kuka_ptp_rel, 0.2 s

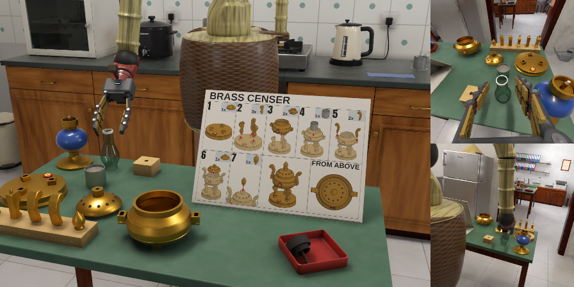R joints 62 14 81 76 113 52 10, 440 -342 127, 82 -2 -57, -3 -100 -1, 64. Torso joints 386. Camera 1680 58 551, -93 -6 -35, -7 100 0

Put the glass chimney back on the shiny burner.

PTP_REL {A1 -1.45, A2 1.44, A3 0.04, A4 -1.63, A5 1.42, A6 -0.24, A7 0.03}
